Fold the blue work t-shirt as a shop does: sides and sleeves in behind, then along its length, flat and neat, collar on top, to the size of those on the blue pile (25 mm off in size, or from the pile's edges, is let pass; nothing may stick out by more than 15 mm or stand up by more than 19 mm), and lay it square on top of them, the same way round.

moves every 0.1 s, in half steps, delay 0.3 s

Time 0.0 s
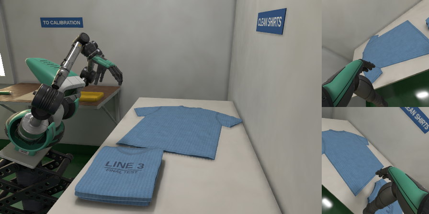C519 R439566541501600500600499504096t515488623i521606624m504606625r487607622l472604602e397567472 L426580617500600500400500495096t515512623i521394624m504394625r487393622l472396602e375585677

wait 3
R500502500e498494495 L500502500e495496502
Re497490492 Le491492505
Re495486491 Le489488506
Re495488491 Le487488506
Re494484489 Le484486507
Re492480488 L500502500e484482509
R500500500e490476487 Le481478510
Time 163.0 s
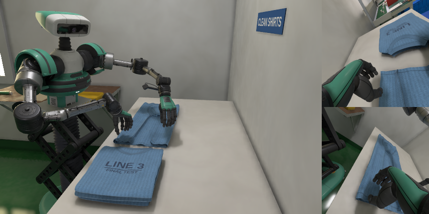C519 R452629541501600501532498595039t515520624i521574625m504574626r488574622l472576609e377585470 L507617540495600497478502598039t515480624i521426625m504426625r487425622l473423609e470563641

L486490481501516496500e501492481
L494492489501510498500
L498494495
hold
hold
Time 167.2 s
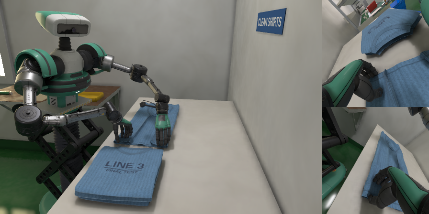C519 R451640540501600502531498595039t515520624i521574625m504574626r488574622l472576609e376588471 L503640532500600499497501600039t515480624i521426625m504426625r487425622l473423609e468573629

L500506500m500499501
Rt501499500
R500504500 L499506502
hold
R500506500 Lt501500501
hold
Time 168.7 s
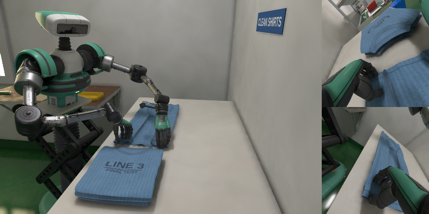C519 R451640541501600502531498595038t515520624i521573626m505573625r488573622l472575609e376589472 L503640531500600498497502600038t515480625i521427626m504427625r487427622l473424609e468573629

R502506505t500504500r500495500l500495500 L500508506t500494500i500505500m500505500r500506500l500505500
R502506505t500504500i500496500m500496500r500495500l501495500 L499508508t500494500i500506500m500505500r500506500l500505500
Rt500505500i500495500m500496500r500495500l501494500 L501508509t501494500i500506500m500505500r500506500l500505500
R503506503i500495500m500496500r500495500l500494500 L501508509t501493499i500506499m500505500r500506500l500505500
R502506505t501505500i500495500m500496500r500495500l500495500 L501508509t501493499i500506499m500505500r500506500l500506500
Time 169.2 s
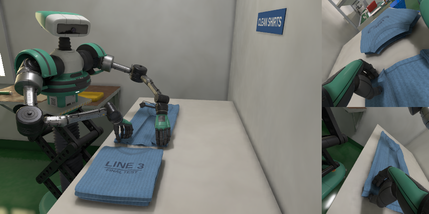C519 R452640542501600502531498595026t515524624i521565625m504565625r488565622l472567609e377589472 L502640533500600498497502600024t514474625i521435626m504435625r487435622l472432609e468573631

R502506505t500506500i500494500m500496500r500495500l500495500 Lt501494499i500505500m500504500r500506500l500506500
R502506505i500494500m500496500r500495500l500494500 L500506506t500495500i500504500m500504500r500506500l500506500
R502504505t500506500i500494500m500496501r500494500l500494500 L499508508t500495500i500505500m500504500r500506500l500506500
Rt501507499i500493499m500496500r500494500l500494500 L501508509t500494500i500506500m500504501r500506499l500506500
R500506504t501508499i500493499m500495500r500494500l500494500 L501508509t501493499i500506499m500505500r500506499l500506500
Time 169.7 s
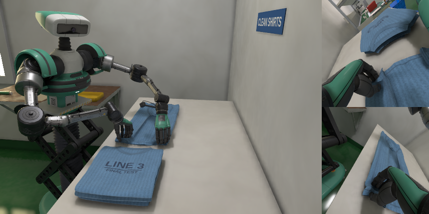C519 R452640544501600501531498595015t515528625i521558626m504559625r488557622l472559609e378590473 L502640534500600498497502600010t515468625i521443626m504442625r487444622l472440609e468573632

R502506505t501508500i500493499m500494500r500494499 L500508511t501492499i500508498m500506500l501506500
R502506505t501503499i500493498m500495500 L500510511t501497499m500506499
Rt501503499m500494500 Lt501495499i500504499m500502499
Rt501513497i499495498m500498499 Lt502481494i499511496m501505497
R500504500t503527492i498489496m501495497r500499500 Lt504468487i498517493m501508496
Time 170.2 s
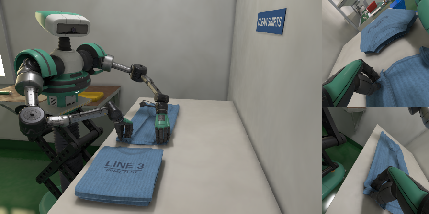C519 R453640545501600502531498595006t514531626i522552626m504553626r487549622l472550610e379590474 L502640536500600498497502600005t514466626i521446626m503446626r487452622l472450610e468573634

Rt505539484i497483492m501493495 Lt506460481i497522490m501511495
Rt506540481i498480490m501491494
R500506500i497479490m501490494 L500508504
hold
Li497523489
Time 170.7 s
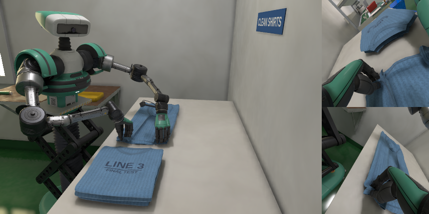C519 R453640545501600501531498595002t514534625i522550626m504551626r487548622l472549610e379590474 L502640536500600498497502600002t514464625i523447626m504447626r487452622l473451610e468573634

Lt506461480m501512494
hold
Li498524489
R501504498
R501498498499500502500 L503502508502498501500
R501490496497500503500 L503494514504498501500
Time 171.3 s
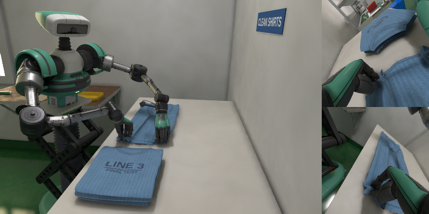C519 R453640545501600501531498595001t514534625i521551626m507551625r487548622l472549610e379590474 L502640536500600498497502600001t513463625i521446626m502447626r487451622l473451610e468573634

R502480501 L501484513
R502472505497500501500 L503474510500500500500
R501468507497500501500 L501466509498500499500
R503464510497500501500 L500464511498500499500
R502460512497500501500 L502462512497500501500
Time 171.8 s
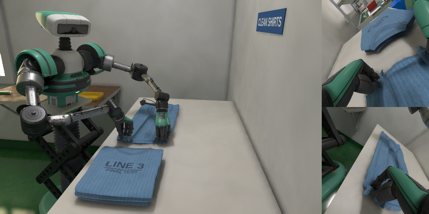C519 R453637545499600500531501595001t514535625i521551626m507551625r487548622l472549610e380589473 L503637538500600499496501600001t513463625i521447626m502447626r487451622l473451610e469571636

R501460513497500501500 L504460512496500500500
R503460514497500501500 L503458514
R505460515497500501500 L502460516497500501500
R505460515497500501500 L502462516497500501500e501480520
R503464514497500501500 L503464514
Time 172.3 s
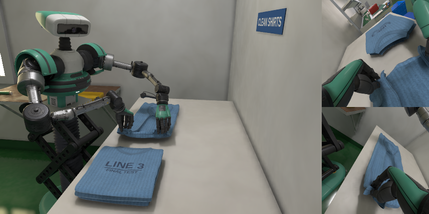C519 R453627548498600497531503595001t514535625i521551626m507551625r487548622l472549610e384586474 L503627541500600496496504600001t513463625i521447626m502447626r487451622l473451610e469568642

R503468514497500501500 L503468514498500499500
R500472515 L501474513497500501500
R502476512 L502476512
R503482510498500499500 L501480509
R500490506
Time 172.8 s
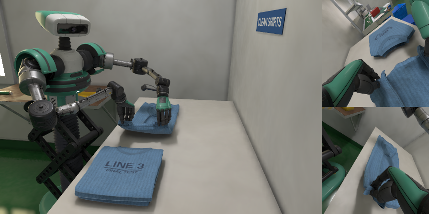C519 R454618552498600495531506595001t514535625i521551626m507551625r487548622l472549610e389584475 L504619545500600494496506600001t513463625i521447626m502447626r487451622l473451610e469564647

R499496502 L501496503
hold
hold
L500500500498500499500
hold
hold
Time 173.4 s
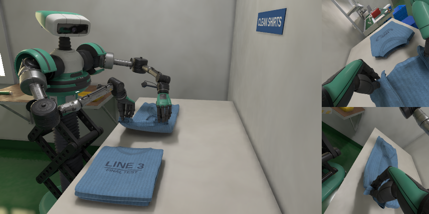C519 R454616553498600494531506595001t514535625i521551626m507551625r487548622l472549610e391583476 L504616546500600494496506600001t513463625i521447626m502447626r487451622l473451610e469563648

Lm503512494
hold
R500490504 L499490502
R500480511 L500476506498502499500
R500472515497500501500 L502468512
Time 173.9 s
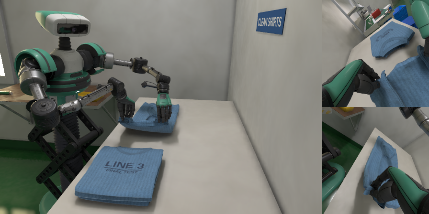C519 R454616553498600494531506595001t514535625i521551626m507551625r487548622l472549610e391583476 L504616546500600493496507600001t514463625i521447626m503447626r487451622l473451610e469563649

R501470518 L502470516498500499500
R503468520497500501500 L503470520498500499500
R504464523 L504466523496500500500
R505462526497500501500 L503462525
R506460528 L505462530497500501500
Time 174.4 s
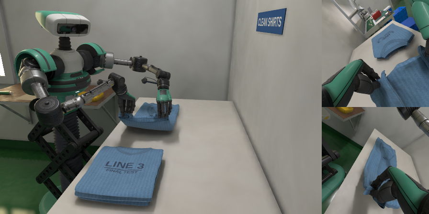C519 R455609557497600493531508595001t514535625i521551626m507551625r487548622l472549610e395581478 L504609549501600492497508600001t514463625i521447626m504447626r487451622l473451610e468561652

R506458533496500500500 L506460533496500500500e493482529
R507458537496500500500 L506458535
R508458540 L506458539496500499500
R509458542497500501500 L507456542496500500500
R510456545495500502500 L509458547496500500500
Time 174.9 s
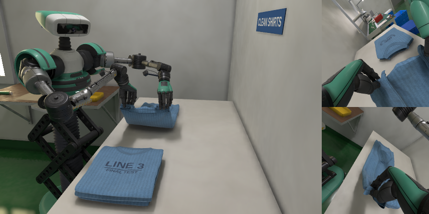C519 R456599564497599490531511594001t514535625i521551626m507551625r487548622l472549610e404576483 L506599557501599488497512599001t514463625i521447627m504447626r487451622l473451610e466558660

R509458549 L509460549496500500500
R510462551497500501500e540466540 L509464549
R510464551497500501500 L509464549496500500500
R510466551496500500500 L510466551
R510468551496500500500 L509470553496500500500
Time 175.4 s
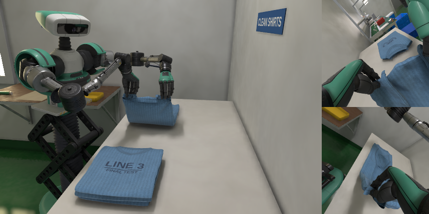C519 R459588576495599486531514594001t514535625i521551626m507551625r487548622l472549610e415569493 L508589569501599484497516599001t514463625i521447627m504447626r487451622l473451610e462556669

R510472551496500500500 L510472551496500500500
R508474551497500501500 L508476551
R509478549497500501500 L509478549497500501500e481490525
R508482544497500501500e518466542 L509482547496500500500e482488523
R509484542e514456534 L509484542
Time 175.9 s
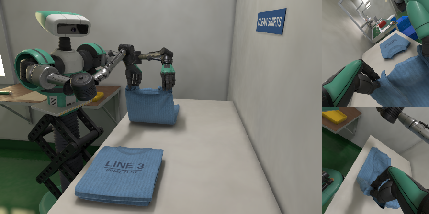C519 R461580590494598483531518593001t514535625i521550626m507551625r487548622l472549610e423561506 L510581582501598480497520598001t514463625i521447627m504446626r487451622l473451610e457554677

R508488540498500499500e512454529 L508488540497500501500
R507488537498500499500e509454527 L507488535
R506490533497500501500e507456526 L506492535498500499500
R506492528e504462523 L504494527
R503496525e503474520 L503498525498500499500
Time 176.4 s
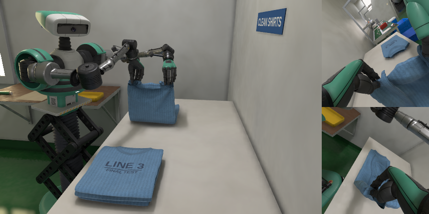C519 R463577600493598480531521593001t514535625i521550626m507551625r487548622l472549610e427551515 L512577593501597477497523597001t514463625i521447627m504446626r487451622l473451610e453553682

R500494515e503484514 L503494514
R500498504
L500500500
R501498498
hold
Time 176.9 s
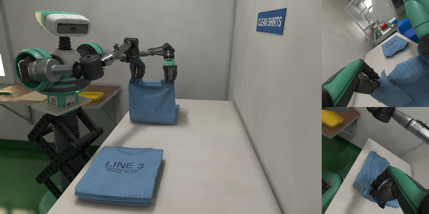C519 R464576606493598479531522593001t514535625i521550626m507551625r487548622l472549610e427545519 L513576599501597476497524597001t514463625i521446627m504446626r487451622l473451610e451553684

hold
hold
R498498499
hold
hold
hold
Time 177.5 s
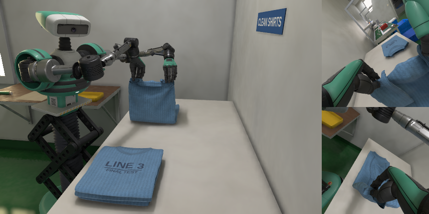C519 R464576606493598480531522593001t514535625i521550626m507551625r487548622l472549610e427545519 L513576599501597476497524597001t514463625i521446627m504446626r487451622l473451610e451552684

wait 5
R499500497 L499498497
R498500495 L499498493500502500500 B500502502
R497500490500502500500 L496498488 B500503503
R498498488 L497500486 B500504504
R497498486497502501500 L497500481500502500500 B500505505
R495498481497504501500 L493500474 B501506507
R494500478500504500500 L494498472500504500500 B501507508
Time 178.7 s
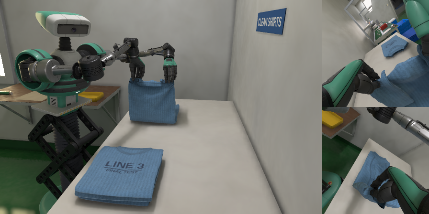C519 R464576605493598480531522593001t514535625i521550626m507551625r487548622l472549610e428545518 L513576598501597476497524597001t514463625i521446627m504446626r487451622l473451610e451553685

R495500474 L493500469 B501508509
R495500470500504500500 L493500465498504499500 B500510509
R493498469 L491500462498504499500 B501510510
R492498467500504500500 L488498459500504500500 B501511512
R491500462500506500500 L490498455500504500500 B501512513
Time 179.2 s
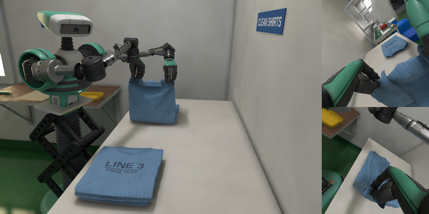C519 R464576605493598479531522593001t514535625i521550626m507551625r487548622l472549610e431546518 L513576598501597476497524597001t514463625i521446627m504446626r487451622l473451610e453553687

R491500458499506502500 L490500451500506500500e518496477 B500513513
R490500460499506502500 L488500450500506500500 B501513514
R489498457500506500500 L487496447498506499500 B501514515
R488500454500506500500 L486498443498506499500 B501515516
R490500451498506499500e481498456 L487500441500506500500 B501516516
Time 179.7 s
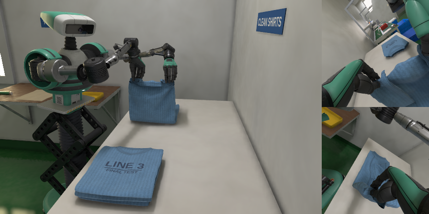C519 R464576605493598479531522592001t514535625i521550626m507551625r487548622l472549610e434547517 L513576598501597476497524597001t514463625i521446627m504446626r487451622l473451610e457553691

R490500451497506501500e479498455 L487500441500506500500 B501516517
R488498450499506502500e479500455 L486498438500506500500 B501516517
R487498447499506502500 L485500436500508500500 B501516517
R487498445500508500500 L484500433498508499500 B501517518
R489498446500508500500 L484498431498508499500e523494458 B501518519
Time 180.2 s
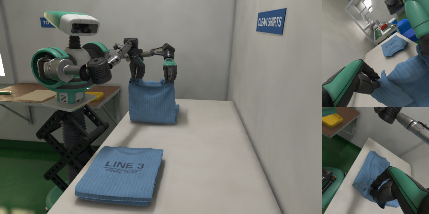C519 R464576606493597479531522592001t514535625i521550626m507551625r487548622l472549610e437548516 L513576599501597476497524597001t514463625i521446627m504446626r487451622l473451610e460553695

R487500447500508500500 L485498434500506500500 B501518519
R487500447498506499500 L485496434500506500500 B501518518
R486500443497506501500 L484500433500508500500 B501518518
R487498441499508502500 L484500431498508499500 B502518519
R488498444500508500500 L484500431498508499500 B502517519
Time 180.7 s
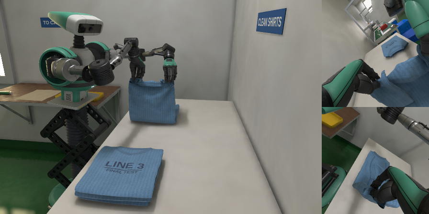C519 R464576606493598479531522593001t514535625i521550626m507551625r487548622l472549610e439550516 L513576599501597476497524597001t514463625i521446627m504446626r487451622l473451610e464553698

R487500445500508500500 L486500432500506500500e519490452 B501517519
R487500445500506500500 L484498433500506500500 B501518518
R485498447499506502500 L483496435498506499500 B501518518
R488498450499508502500 L484498438498508499500 B501517517
R490500451497508501500 L488500439500508500500 B501516517
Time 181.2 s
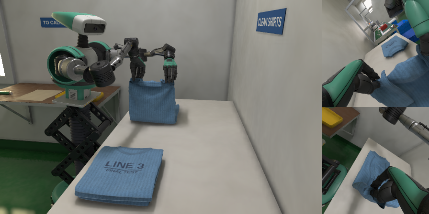C519 R464576606493598479531522593001t514535625i521550626m507551625r487548622l472549610e439552517 L513576599501597476497524597001t514463625i521446627m504446626r487451622l473451610e466552700

R488500448498506499500e459498462 L486498438501506498500 B501516517
R488498450500506500500e455494461 L487498441501506498500 B501515517
R488498454500506500500 L486498445498506499500 B501515516
R489498457500506500500 L487498447498506499500 B501514515
R490500460499506502500 L490500449 B501513514
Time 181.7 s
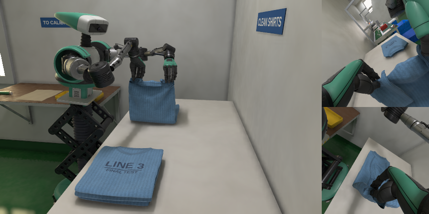C519 R464576606493598479531522593001t514535625i521550626m507551625r487548622l472549610e436552519 L513576599501597476497524597001t514463625i521446627m504446626r487451622l473451610e467552701

R492500460 L491498451500504500500e506490459 B501512513
R491500462500504500500 L491498453500504500500 B501512512
R493498465500506500500 L488498459500504500500 B501511511
R493498469 L489502463500504500500 B501510511
R494500472498504499500 L492500467500504500500 B500509510
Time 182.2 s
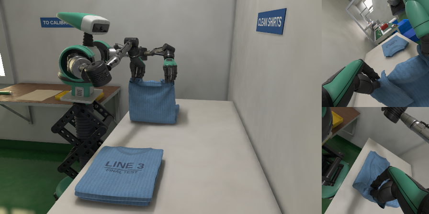C519 R464576606493598479530522593001t514535625i521550626m507551625r487548622l472549610e433552520 L513576599501597476497524597001t514463625i521446627m504446626r487451622l473451610e466550701

R495500474 L495500470500504500500 B500509509
R494498478500502500500 L494498472 B500507507
R494498483500502500500 L494498476498502499500 B501506506
R496500483 L495498481 B501505505
R499500487500502500500 L498500484500502500500 B501504504
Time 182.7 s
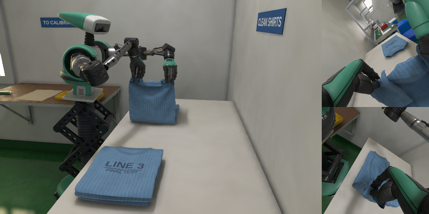C519 R464576607493597479530522593001t514535625i521550626m507551625r487548622l472549610e430551522 L513576600501597476497524597001t514463625i521446627m504446626r487451622l473451610e465551700

R499500493 L499500491 B500503503
R498500495 L499498493
hold
R498498499 L498498499
hold
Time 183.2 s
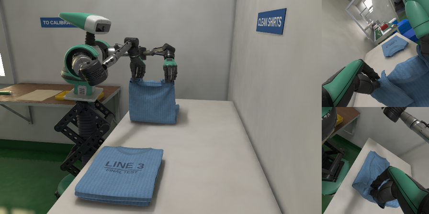C519 R464576607493598479530522593001t514535625i521550626m507551625r487548622l472549610e428551523 L513576600501597476497524597001t514463625i521446627m504446626r487451622l473451610e464551700

hold
hold
hold
hold
hold
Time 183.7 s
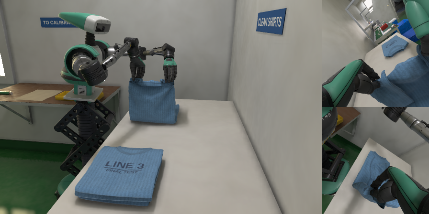C519 R464576607493598479530522593001t514535625i521550626m507551625r487548622l472549610e428551523 L513576600501597476497524597001t514463625i521446627m504446626r487451622l473451610e464551700

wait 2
R501498509 L501498509
R503496519 L501496518
R505496526497502501500 L503496525
R504496527 L504496527498502499500
R505496530497500501500 L507496531497502501500
R507498531 L505498530497500501500
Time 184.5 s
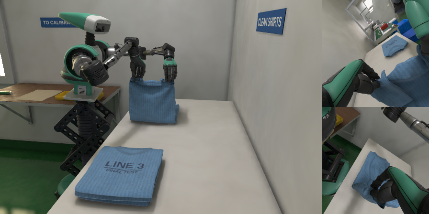C519 R464575610493597478531523592001t514535625i521550626m507551625r487548622l472549610e432551525 L513576603501597476497524597001t514463625i521446627m504446626r487451622l473451610e464551703

R507498535497500501500 L506498535
R507500537 L507498537496500499500
R505500541497500501500 L507500542
R508502544 L506502543497500501500
R507504546496500500500 L508504544497500501500e493506534
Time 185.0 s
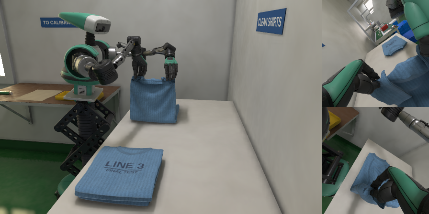C519 R466575618492597476530525592001t514535625i521550626m507551625r487548622l472549610e442551532 L515575611501596473497527596001t514463625i521446627m504446626r487451622l473451610e463553709

R509506547 L509506547496500500500e492506536
R509508549497500501500 L509508549496500500500
R510510549497500501500 L508510551496500500500
R508514551 L508514551496500500500
R510516551496500500500 L510516551496500500500
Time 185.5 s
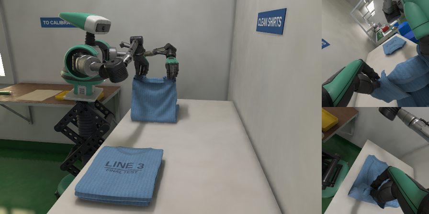C519 R468576630491596473530528591001t514535625i521550626m507551625r487548622l472549610e452551543 L517576623501595470497530595001t514463625i521446627m504446626r487451622l473451610e461555719

R509520553m498490495e530496549 L510518551
R509522553496500500500 L511522554496500500500
R510526551 L509526553496500500500
R510528551497500501500t506539481m501489495 L510528551496500500500e485516526
R510530551497500501500 L509530549496500500500e486512525
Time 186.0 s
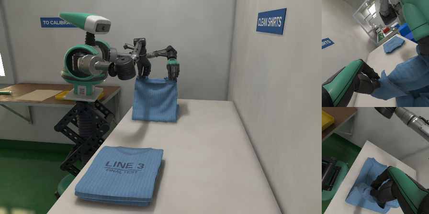C519 R471581643490595470530532590001t514535625i521550626m504551625r487548622l472549610e461551555 L519581637501594466497534594001t514463625i521446627m504446626r487451622l473451610e458561727

R508532551496500500500 L509532549496500500500
R509536549496500500500 L509536549496500500500
R507538546497500501500 L509538547496500500500
R506542543497500501500 L508540544496500500500
R507542542497500501500 L507542542496500500500
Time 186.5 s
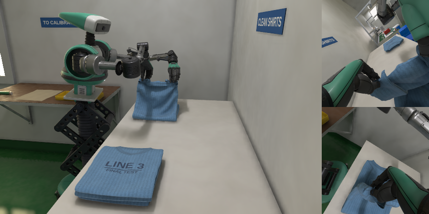C519 R473589657489593466529536589001t514535625i521551626m504552626r487548622l472549610e466553569 L521589649501593462497538593001t514462625i521446627m504446626r487451622l473451610e454566734

R506544539496500500500 L506544539496500500500
R507544537 L507544537496500499500
R506546535497500501500 L506544535496500499500
R505544530497500501500 L505544530496500500500
R504544527496500500500 L504544527496500500500
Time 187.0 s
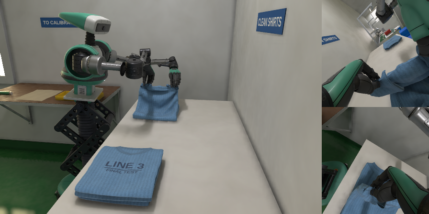C519 R475601667488592463529539587001t514536625i521551626m504552626r487548622l472549610e467557580 L523601660501591459497541591001t514462625i521446627m504446627r487451622l473451610e450572736

R505546526 L505544526496500500500e494514500
R503544525497500501500 L504544523e496512499
R503542520 L504544521498500499500e498514495
R503542519497500501500 L501542518496500499500e497516492
R502540516 L502540516496500500500e497514490
